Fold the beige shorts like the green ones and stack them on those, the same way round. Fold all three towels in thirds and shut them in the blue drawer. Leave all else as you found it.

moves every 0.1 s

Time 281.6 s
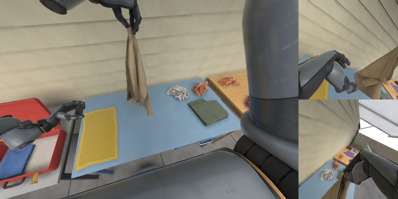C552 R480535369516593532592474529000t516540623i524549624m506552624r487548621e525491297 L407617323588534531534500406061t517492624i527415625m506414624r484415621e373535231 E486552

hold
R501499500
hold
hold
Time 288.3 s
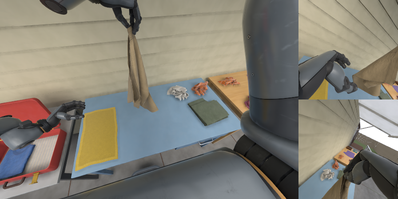C552 R480535369516593532592474529000t516540623i524549624m506552624r487548621e525491297 L407617323588534531534500406061t517492624i527415625m506414624r484415621e372535231 E486552

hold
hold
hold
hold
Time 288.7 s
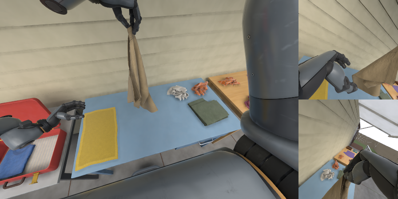C552 R480535369516593532592474529000t516540623i524549624m506552624r487548621e525491297 L407617323588534531534500406061t517492624i527415625m506414624r484415621e372535231 E486552

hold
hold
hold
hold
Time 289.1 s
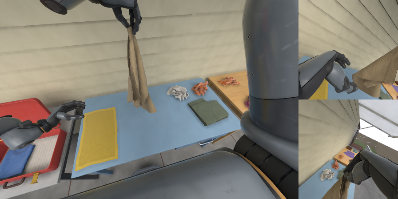C552 R480535369516593532592474529000t516540623i524549624m506552624r487548621e525491297 L407617323588534531534500406061t517492624i527415625m506414624r484415621e372535231 E486552

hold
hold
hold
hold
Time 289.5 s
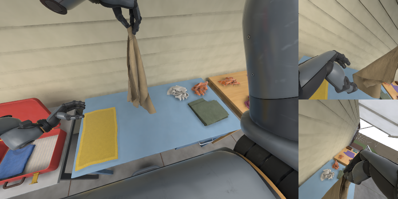C552 R480535369516593532592474529000t516540623i524549624m506552624r487548621e525491297 L407617323588534531534500406061t517492624i527415625m506414624r484415621e372535231 E486552

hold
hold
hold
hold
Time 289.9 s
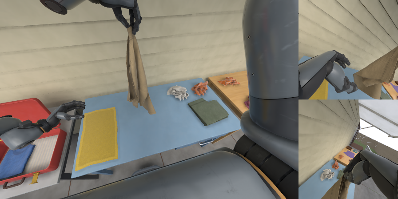C552 R480535369516593532592474529000t516540623i524549624m506552624r487548621e525491297 L407617323588534531534500406061t517492624i527415625m506414624r484415621e372535231 E486552

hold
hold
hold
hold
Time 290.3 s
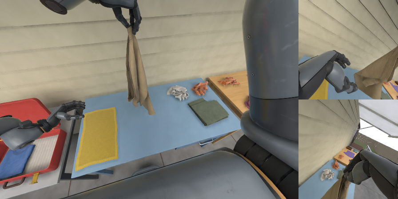C552 R480535369516593532592474529000t516540623i524549624m506552624r487548621e525491297 L407617323588534531534500406061t517492624i527415625m506414624r484415621e372535231 E486552

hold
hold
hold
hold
